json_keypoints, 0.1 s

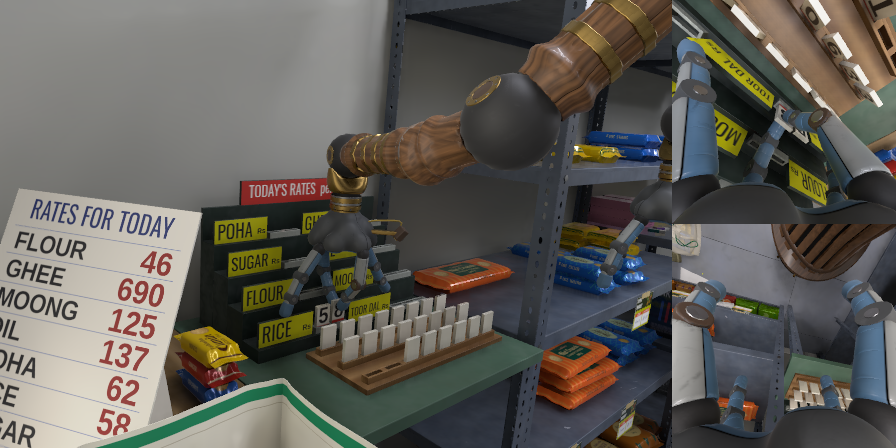R 399 79 181, 0 0 -100, 0 100 0, 195, tips 0 -110 179, 109 0 179, 0 109 179, -109 0 179. L 571 632 80, 1 0 -100, -87 -50 -1, 3, tips 0 11 179, 131 0 170, 0 -11 180, -126 0 172. Base. Camera -397 847 436, 96 -20 -20, -19 -98 7
{"right": {"points": [399.5, 79.3, 300.6, 399.2, -28.7, 180.8, 399.3, 186.7, 180.3], "thumb": [0.0, -109.6, 178.9], "index": [109.4, 0.0, 179.0], "middle": [0.0, 109.4, 179.0], "ring": [-109.4, 0.0, 179.0]}, "left": {"points": [570.5, 631.8, 200.0, 561.6, 626.4, 79.9, 581.3, 637.8, 80.1], "thumb": [0.0, 11.5, 178.9], "index": [130.7, 0.0, 169.9], "middle": [-0.1, -10.8, 179.6], "ring": [-125.7, 0.0, 171.7]}, "base": [0.0, 0.0, 0.000]}

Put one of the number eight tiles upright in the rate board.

{"right": {"points": [399.4, 79.2, 300.5, 399.3, -28.6, 180.7, 399.4, 186.8, 180.4]}, "left": {"points": [569.3, 632.2, 199.5, 561.8, 627.4, 79.5, 579.1, 637.4, 79.6], "thumb": [0.0, 10.0, 178.4], "index": [132.2, 0.0, 168.9], "middle": [-0.1, -8.3, 178.6], "ring": [-125.6, 0.0, 171.8]}, "base": [0.0, -0.1, 0.000]}
